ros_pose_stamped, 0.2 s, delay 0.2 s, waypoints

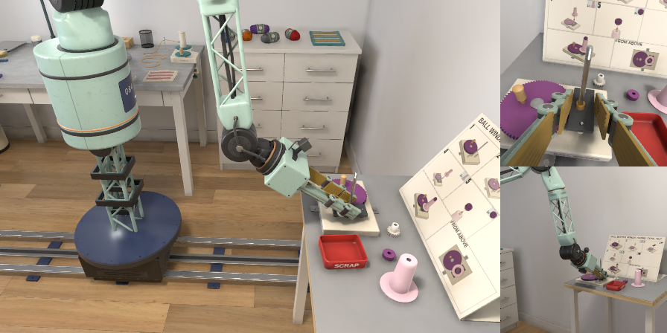R 863 -487 843, 83 0 -56, 1 -100 0, 41. Camera 646 -1202 1457, -4 82 -58, 100 5 0
pose: {position: {x: 0.8631, y: -0.4870, z: 0.8431}, orientation: {x: -0.883, y: -0.003, z: -0.469, w: 0.001}}
gripper: {position: 0.0408}

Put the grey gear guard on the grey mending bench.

pose: {position: {x: 0.8632, y: -0.4880, z: 0.8551}, orientation: {x: -0.883, y: -0.003, z: -0.469, w: 0.001}}
gripper: {position: 0.0313}
